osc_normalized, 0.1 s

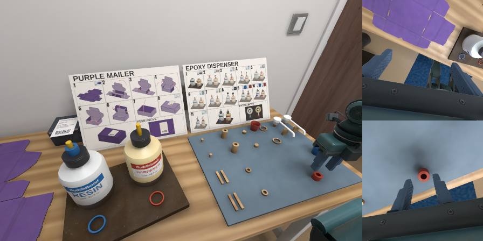R 277 -557 67, 0 0 -100, -28 -96 0, 39. L 412 442 423, 0 0 -100, 16 -99 0, 110. Base. Head -19 36. Camera 112 -28 488, 76 -26 -59, -32 -95 0

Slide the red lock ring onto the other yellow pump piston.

[-0.008, 0.000, -0.058, 0.000, 0.000, 0.000, 0.30, 0.000, 0.000, 0.000, 0.000, 0.000, 0.000, -1.00, 0.000, 0.000, 0.000, 0.000, 0.000]
